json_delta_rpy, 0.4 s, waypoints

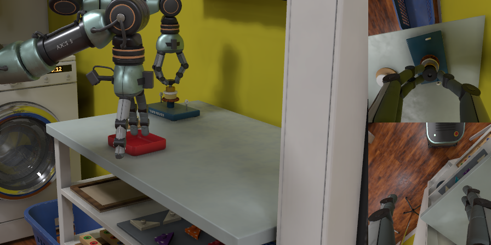R 518 -194 159, 0 0 -100, 0 100 0, 126, tips 0 -75 146, 12 74 147, -12 74 147. L 436 602 114, 0 0 -100, 85 53 0, 23, tips 0 22 146, 12 -18 147, -12 -17 147. Base. Camera 816 -1285 503, -17 95 -27, 98 17 0

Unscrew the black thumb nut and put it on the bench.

{"right": {"position": {"x": 0.0, "y": 0.1, "z": 0.0}, "rotation": {"roll": 0.0, "pitch": -0.1, "yaw": 0.0}}, "left": {"position": {"x": 0.4, "y": 0.0, "z": -0.8}, "rotation": {"roll": -0.1, "pitch": 0.2, "yaw": 40.4}, "grip": 0.04, "thumb": {"thumb_x": 0.0, "thumb_y": -12.3, "thumb_z": -4.1}, "index": {"index_x": 0.0, "index_y": 9.6, "index_z": -2.9}, "middle": {"middle_x": 0.0, "middle_y": 8.7, "middle_z": -3.4}}, "base": {"forward": -0.1, "left": 0.0, "turn_left": 0.0}}
